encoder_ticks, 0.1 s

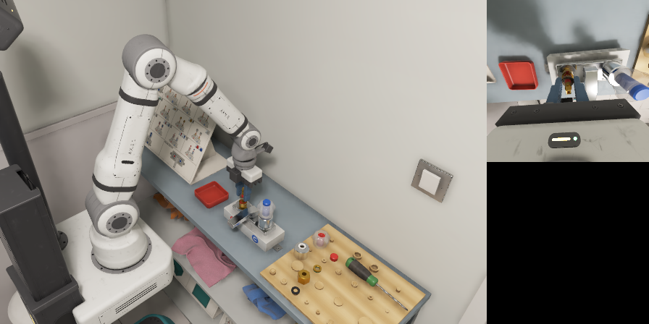R joints 12 16 128 0 37 -11, 443 -85 959, -1 0 -100, -2 -100 0, 23. Torso joints 513. Base. Camera -249 -807 1873, 54 57 -62, 74 -68 2
2188,2226,3505,2044,2465,1926,23,513,0,0,2048

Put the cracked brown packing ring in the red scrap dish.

2188,2177,3482,2045,2537,1925,0,513,0,0,2048
